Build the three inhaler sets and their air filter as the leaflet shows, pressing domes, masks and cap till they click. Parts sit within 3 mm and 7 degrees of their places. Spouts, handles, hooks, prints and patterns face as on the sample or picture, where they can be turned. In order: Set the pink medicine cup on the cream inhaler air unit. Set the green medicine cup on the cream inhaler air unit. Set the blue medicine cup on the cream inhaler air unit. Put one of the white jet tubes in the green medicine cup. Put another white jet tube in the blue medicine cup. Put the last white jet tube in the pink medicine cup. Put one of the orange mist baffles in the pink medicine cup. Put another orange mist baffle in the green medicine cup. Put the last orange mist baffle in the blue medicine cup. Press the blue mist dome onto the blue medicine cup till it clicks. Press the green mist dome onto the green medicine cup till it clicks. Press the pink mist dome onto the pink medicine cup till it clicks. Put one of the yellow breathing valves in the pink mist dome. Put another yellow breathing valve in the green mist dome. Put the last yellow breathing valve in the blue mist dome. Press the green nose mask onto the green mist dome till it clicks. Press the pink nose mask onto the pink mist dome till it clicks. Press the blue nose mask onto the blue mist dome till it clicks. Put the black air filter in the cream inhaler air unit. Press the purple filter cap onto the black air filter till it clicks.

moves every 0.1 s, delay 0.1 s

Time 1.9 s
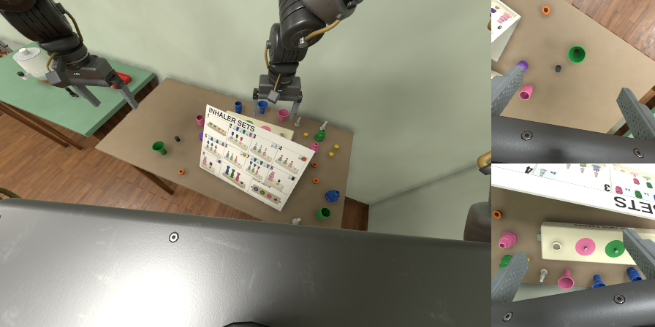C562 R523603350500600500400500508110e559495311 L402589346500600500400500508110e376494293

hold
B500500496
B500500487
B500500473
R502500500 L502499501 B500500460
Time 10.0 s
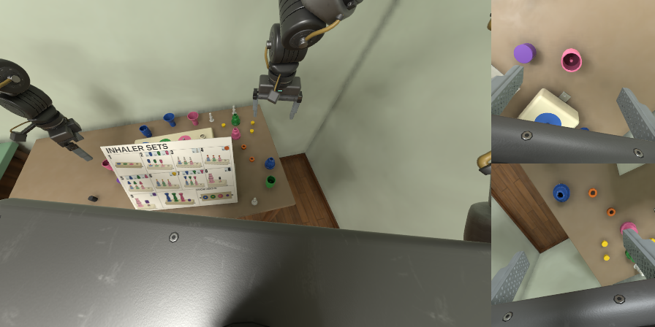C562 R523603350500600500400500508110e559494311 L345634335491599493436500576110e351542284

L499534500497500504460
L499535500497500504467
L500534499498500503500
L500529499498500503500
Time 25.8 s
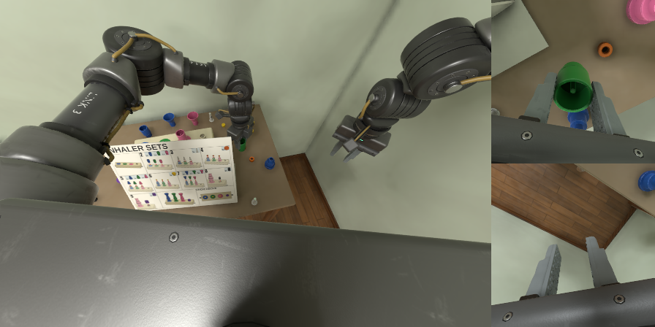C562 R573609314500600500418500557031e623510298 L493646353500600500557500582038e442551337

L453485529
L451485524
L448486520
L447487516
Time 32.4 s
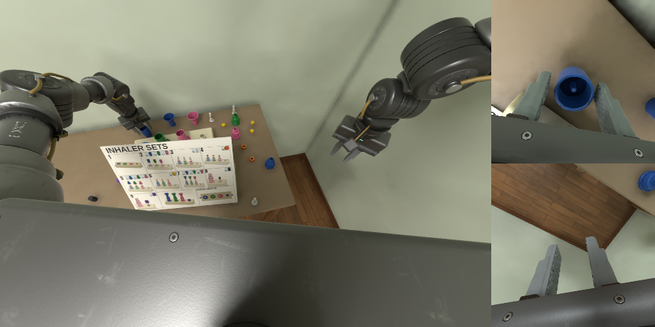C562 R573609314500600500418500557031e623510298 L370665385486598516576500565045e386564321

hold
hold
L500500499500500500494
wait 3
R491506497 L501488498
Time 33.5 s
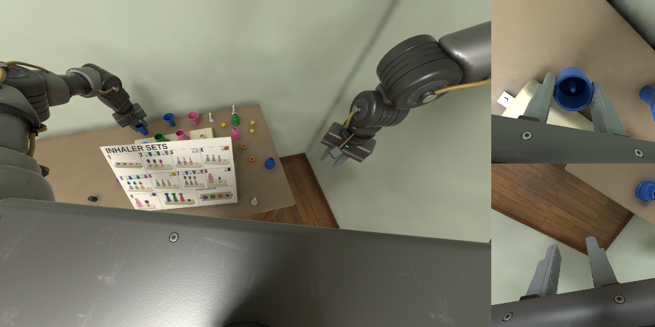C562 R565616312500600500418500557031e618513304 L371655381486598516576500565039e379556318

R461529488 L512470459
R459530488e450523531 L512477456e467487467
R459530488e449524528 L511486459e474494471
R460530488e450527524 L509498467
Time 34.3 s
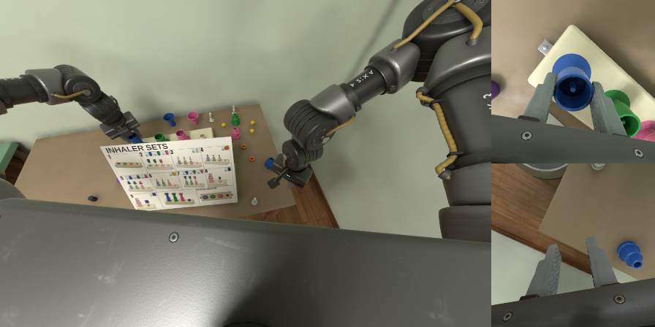C562 R532640302500600500418500557031e579533325 L378645357486598516576500565039e361547300

R460530488
R463527489
R468523490
R474519492
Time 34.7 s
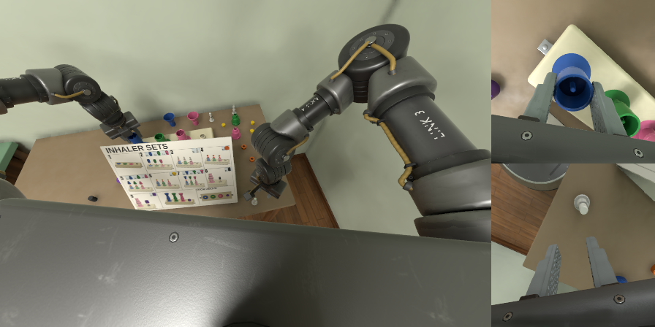C562 R517652298500600500418500557031e560547327 L379645357486598516576500565039e361547300

R481515494
R490508497e492513498
hold
R500500500
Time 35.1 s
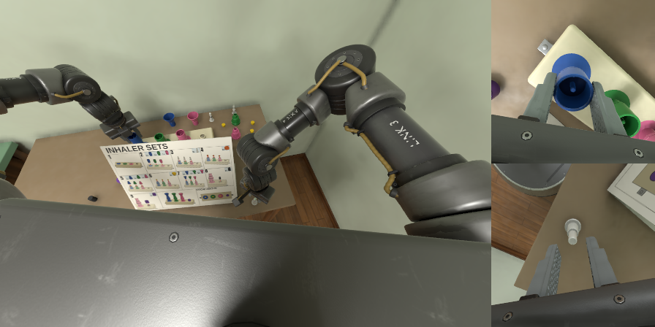C562 R510657296500600500418500557031e551554326 L379645357486598516576500565039e361547300

hold
hold
R500513500e503515499 L499506499
R500524500e508533497 L499511499
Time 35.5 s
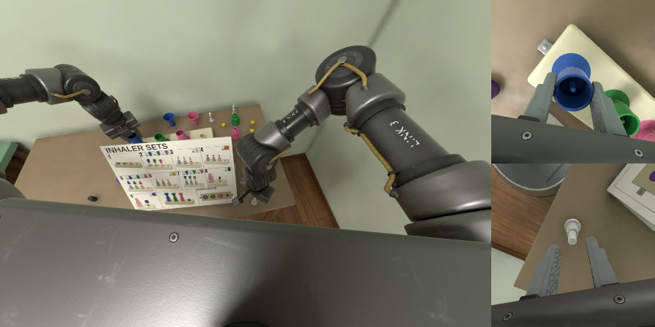C562 R510657296500600500418500557031e551554326 L378645357486598516576500565039e361547300

R501524500e508531497 L500515500
R501515500e505518498 L501515501
R501507500 L500512500
L499509499
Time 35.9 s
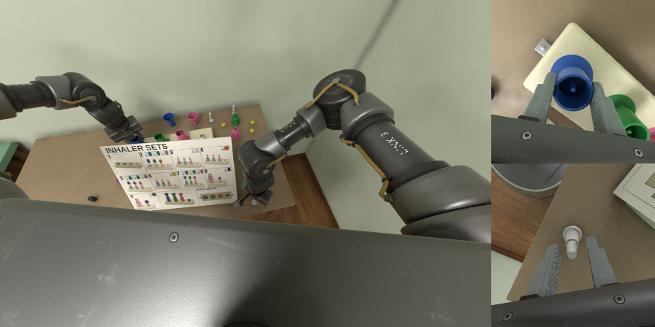C562 R510666296500600500418500557031e553566324 L378651357486598515576500565039e362550301

L499505499
hold
L500501499500500500500
hold
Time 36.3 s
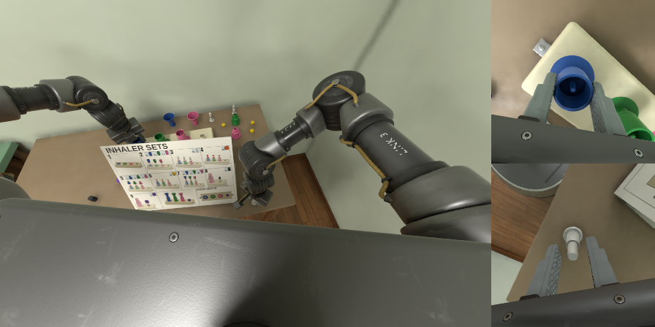C562 R510666296500600500418500557031e554566325 L378653357486598516576500565039e362551302

hold
R500500500500500500477 L500501499500500500516
hold
hold
hold
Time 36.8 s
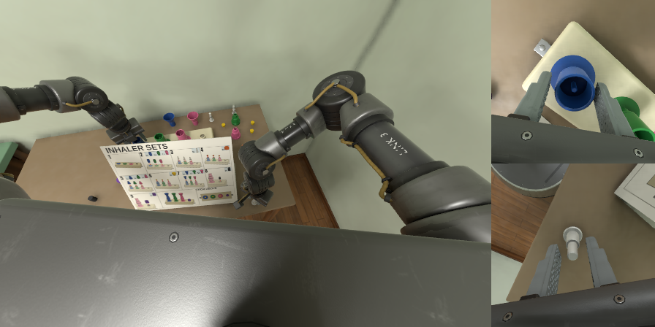C562 R510666296500600500418500557024e554566324 L378653357486598516576500565055e362551302

L500499500
hold
R500499500500500500497
hold
hold
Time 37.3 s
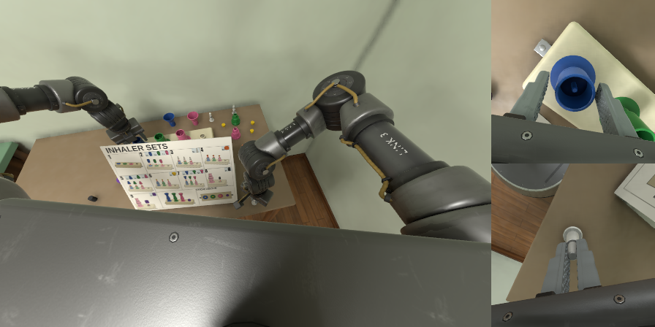C562 R510666296500600500418500557010e554566325 L378653357486598516576500565055e362551301

hold
R503491503500501500500 L500488500
R507483508500503500500 L501475500
R515480518500507500500 L505465502
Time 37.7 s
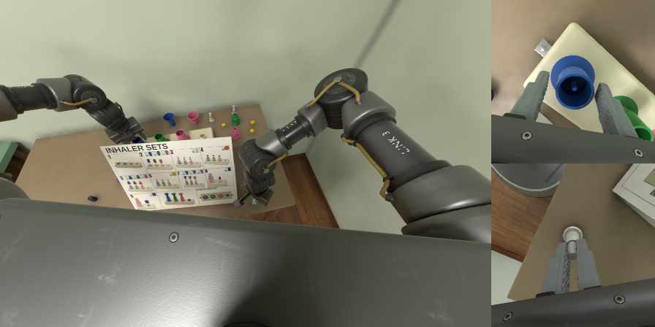C562 R511662297500600500419500558010e556562325 L378648357487598516576500565055e361549300

R523482528500511500500 L512463504499500499490
R530483536500514500500 L526466510497500498500
R534484540500515500500 L539470517496500497500e522483525
R535484542500516500500 L546473520495500497500e530482531
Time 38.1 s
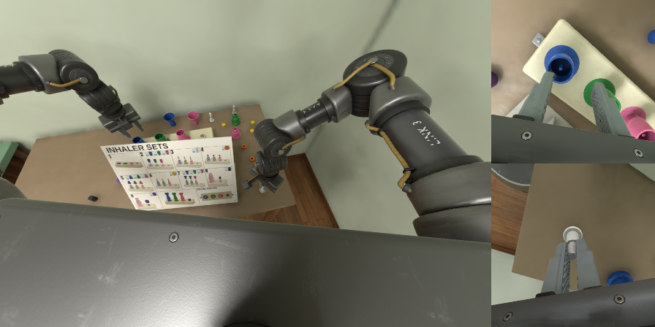C562 R520656309500600500429500570010e567556327 L385636360489598514576499565045e362544302

R535484543500516500500 L548473520495500497500e532481530
R534484542500516500500 L548473519496500497500e535479529
R533484541500515500500 L546472518496500496500e537476527
R533485541501516500500 L546473518496500496500e538479525
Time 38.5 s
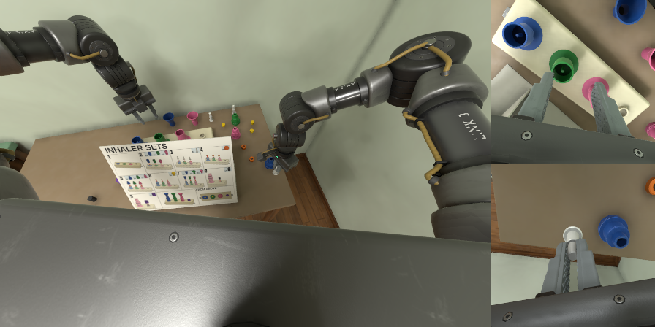C562 R536649328500600500449500586010e587547325 L407623369494600507576500565045e379533317

R534486541501516500500 L545474519496500497500e541478523
R534486542500515500500 L542476518496500497500e540480520
R534486543500516500500 L538478516497500497500
R534486542500516499500 L530483512497500498500
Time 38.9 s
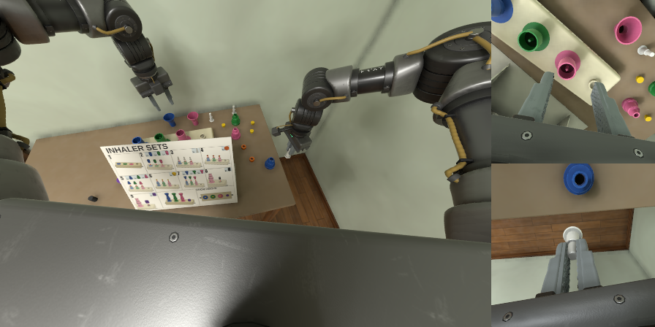C562 R548644343500600500466500594010e595544322 L422614375498600502576500565045e391527324

R533486541500516499500 L522487509498500498500
R534486542501516500500 L512492505
R534487542501515500500
R531488538500514500500
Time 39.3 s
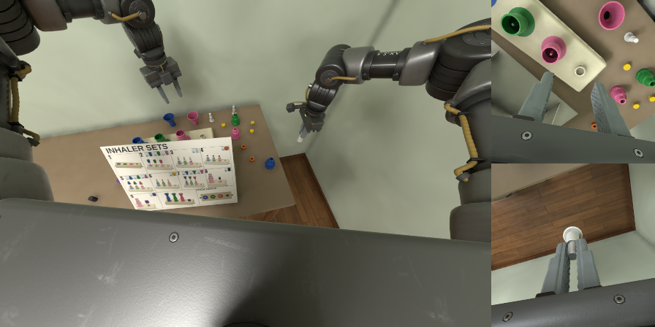C562 R562638361500600500489500599010e599541321 L430610379500600500576500565045e400525327

R527489534500513499500
R521492527501510499500
R516494521501508500500
R510497511
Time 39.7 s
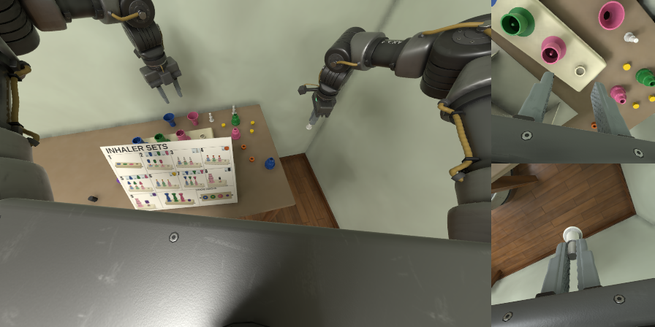C562 R572634375500600500507500600010e595541322 L430610379500600500576500565045e400525327

hold
R501500500
hold
hold
B500500502
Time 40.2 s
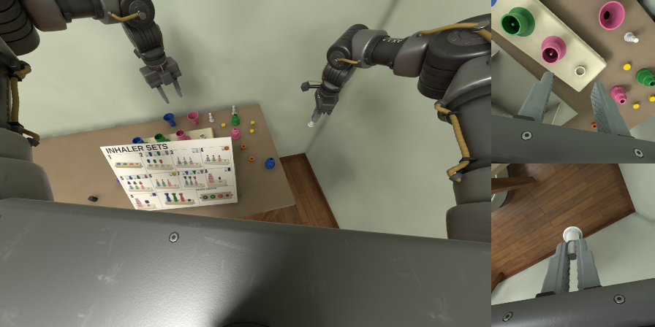C562 R574634376500600500508500600010e594541322 L430610379500600500576500565045e400525327

B500500508
B500500518
B500500528
R497499500 B500500537
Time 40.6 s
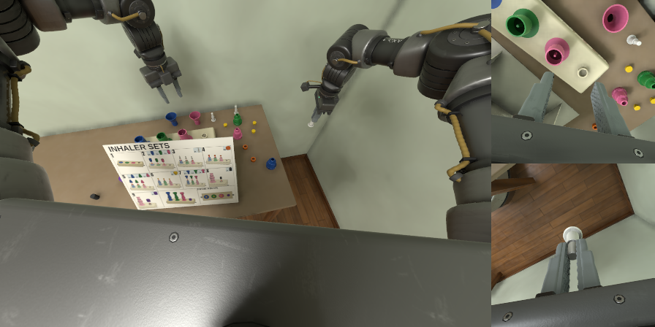C562 R573634376499600500508500600010e594541322 L430610379500600500576500565045e399525327

L497500499 B500500545
B500500553
R499500500 L498500499 B500500559
R499500500 B500500565
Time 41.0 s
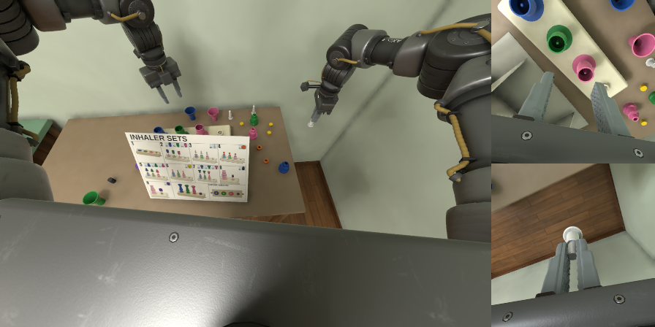C562 R573634376500600500508500600010e594541322 L430610378500600500576500565045e400525327

B500500570
B500500575
B500500578
R499499500 B500500580
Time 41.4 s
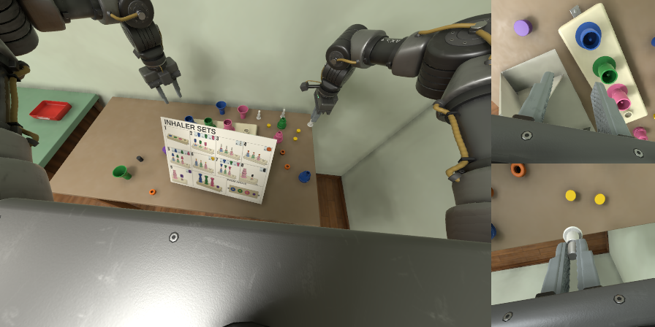C562 R573634376500600500508500600010e594541322 L429610378500600500576500565045e399525327

B500500581
L500499499 B500500581
B500500579
B500500577
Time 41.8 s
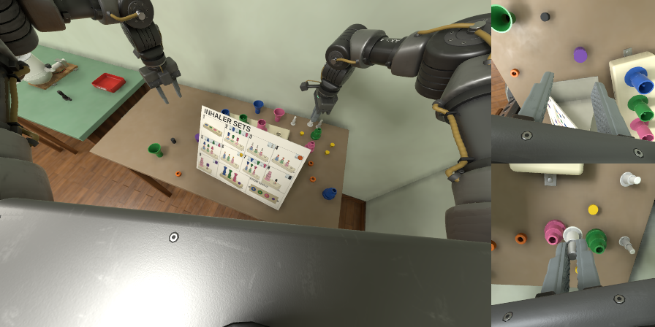C562 R573634376500600500508500600010e594541322 L429610378500600500576500565045e399525327

B500500573
B500500567
B500500563
R501500499 B500500556
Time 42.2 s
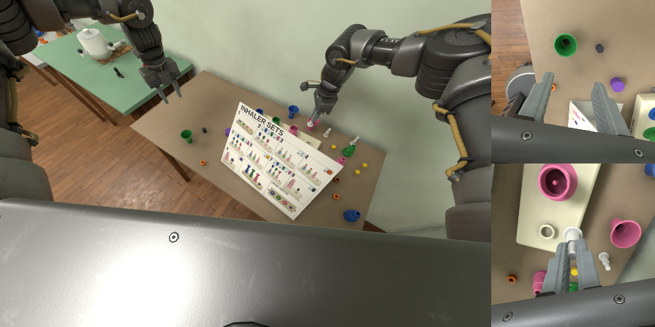C562 R573634376500600500508500600010e591541325 L429610378500600500576500565045e397525325

B500500548
R502500499 L502500500 B500500541
B500500533
B500500523
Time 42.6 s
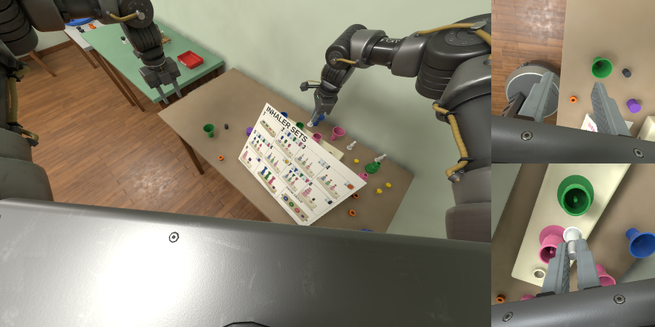C562 R573634376500600500508500600010e594541323 L430610378500600500576500565045e400525327

L502499500 B500500514
R502500499
L502499500
hold
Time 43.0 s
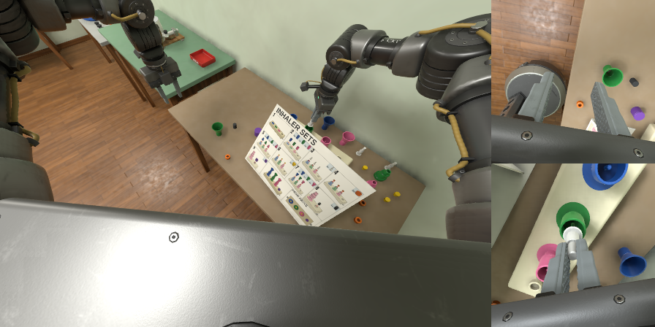C562 R573634376500600500508500600010e594541323 L430610379500600500576500565045e400525327

hold
R500499500
hold
hold
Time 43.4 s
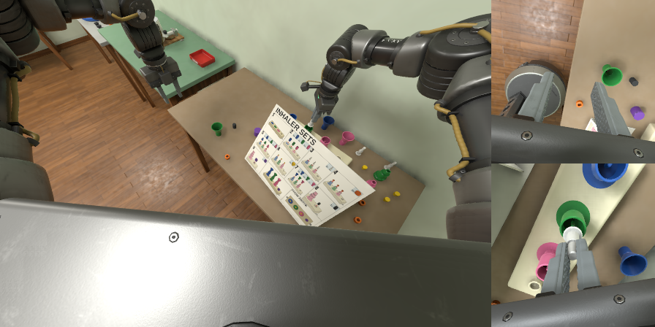C562 R573634376500600500508500600010e594541322 L430610379500600500576500565045e400525327

hold
R501509500
R501518501
R500523500
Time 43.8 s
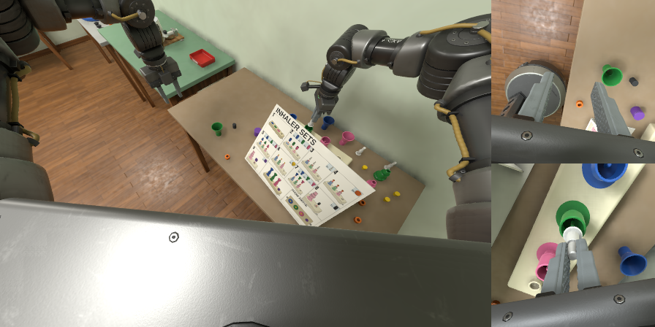C562 R574635376500600500508500600010e594542323 L430610379500600500576500565045e400525327

R500521500
R500518500
R500516500
R500513500
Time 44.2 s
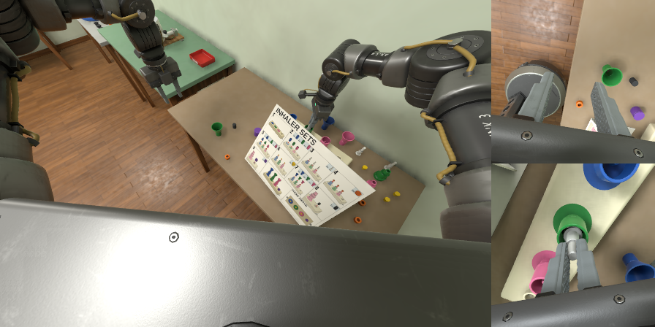C562 R574644376500600500508500600010e593548323 L430610379500600500576500565045e400525327

R500509499
R500505500
hold
hold
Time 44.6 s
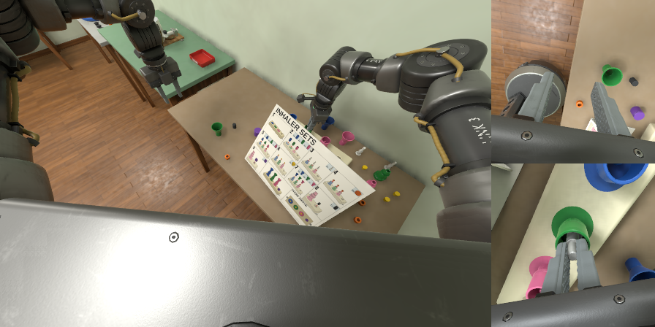C562 R574647376500600500508500600010e592550323 L430610379500600500576500565045e400525327

hold
R500502500500500500516
hold
hold
hold
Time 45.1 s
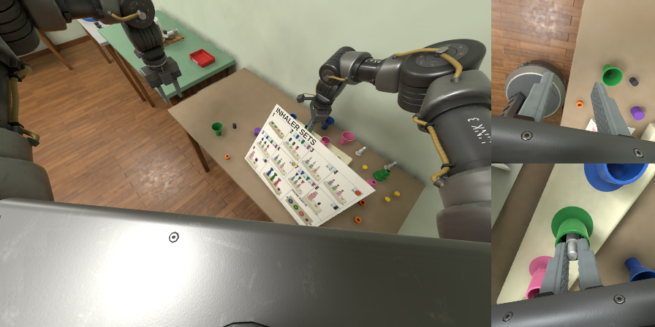C562 R574647376500600500508500600019e592550324 L430610379500600500576500565045e400525328

hold
hold
R501490499
R504478498500501501506
R515473494500505501500
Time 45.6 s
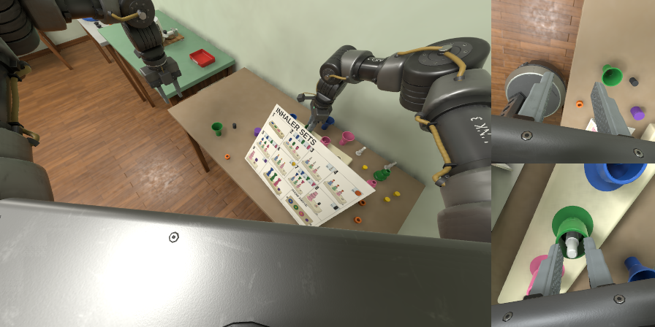C562 R574645376500600500508500600026e592550323 L430610379500600500576500565045e400525327

R528479487500509502500
R541489482500513503500
R550499480500515503500
R553506479501516503500
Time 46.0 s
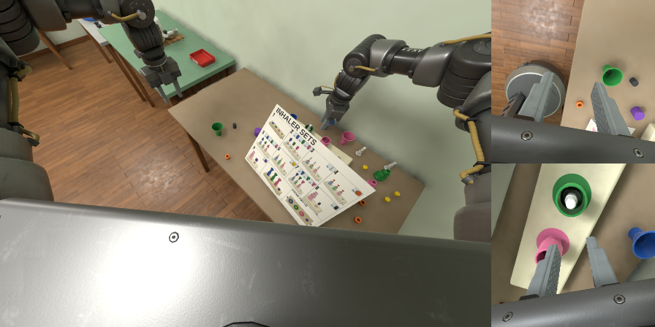C562 R587638371497600501522500598031e605543319 L430610379500600500576500565045e400525328

R553508478501517503500
R552509478501517503500
R551510479501517503500
R551511479502516503500
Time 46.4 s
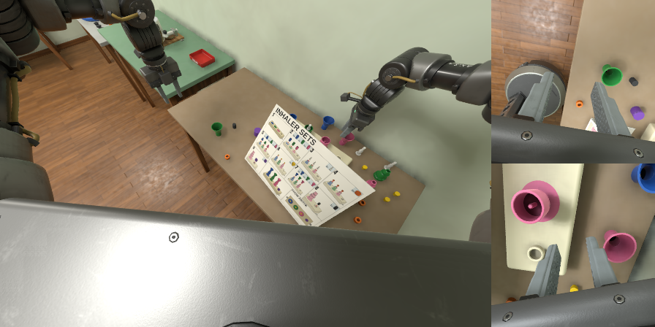C562 R608641362493600503544500590031e624545307 L430610379500600500576500565045e400525327

R551512479502516503500
R551512479502516503500
R552513479502516503500
R552513479502516502500
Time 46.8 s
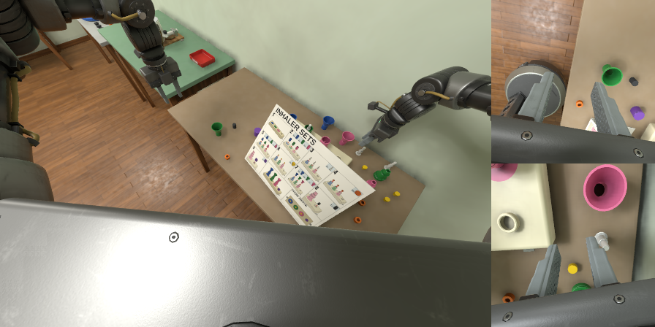C562 R629646354490599508564500577031e637549295 L430610379500600500576500565045e400525327

R551514479502517502500
R550514480503517502500
R551514480503516502500
R548513482502514501500
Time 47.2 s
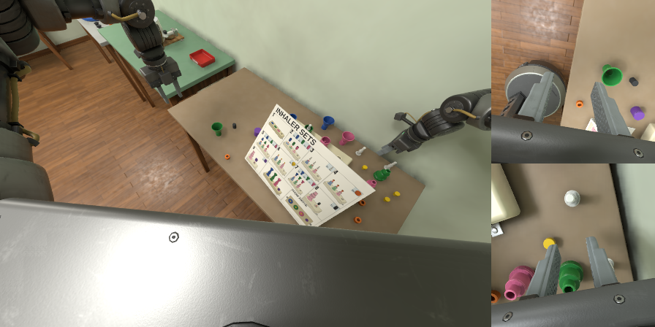C562 R650652346489598514580500560031e646554283 L430610379500600500576500565045e400525327

R542512484502513501500
R533511487502511501500
R525509490502508500500
R513505495501504500500
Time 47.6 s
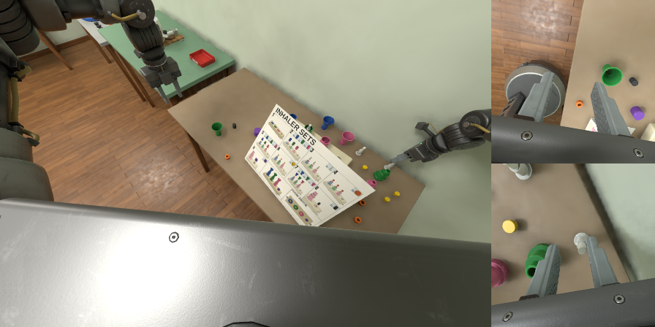C562 R668657339490598519590501544031e649559277 L430610379500600500576500565045e400525327

hold
hold
R500499500
hold
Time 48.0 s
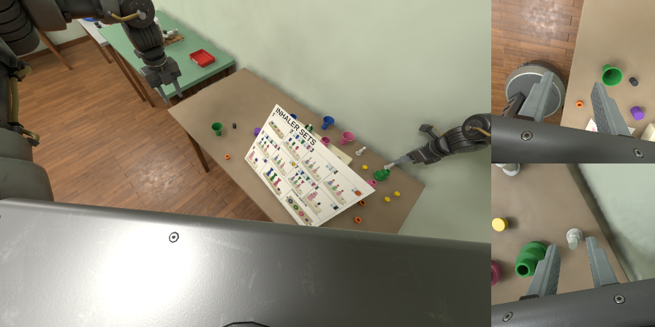C562 R669658339490598519590501543031e649560277 L430610379500600500576500565045e400525327

R500506499
R498517499
R498522500
R499518500
